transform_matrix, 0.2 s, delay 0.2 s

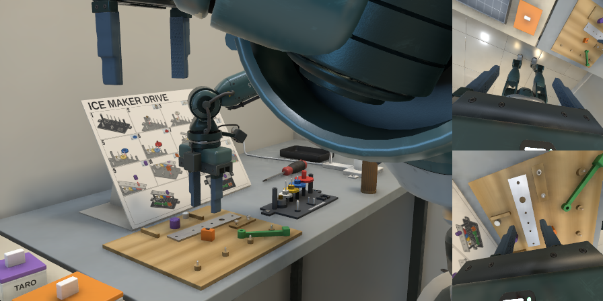R 501 -286 911, 0 0 -100, -97 23 0, 49. L 346 65 1199, 0 0 -100, 0 -100 0, 110. Base. Camera -16 507 1226, 50 -84 -21, -86 -51 -1
right matrix: -0.233 -0.972 0.003 0.501 -0.972 0.233 0.000 -0.286 -0.001 -0.003 -1.000 0.911; gripper: 0.049
left matrix: 1.000 0.000 0.000 0.346 0.000 -1.000 0.000 0.065 0.000 0.000 -1.000 1.199; gripper: 0.110
base: 0.000 0.000 0.000

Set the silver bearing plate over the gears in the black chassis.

right matrix: -0.233 -0.972 0.003 0.501 -0.972 0.233 -0.001 -0.287 0.000 -0.003 -1.000 0.909
left matrix: 1.000 0.001 0.000 0.346 0.001 -1.000 0.000 0.065 0.000 0.000 -1.000 1.199
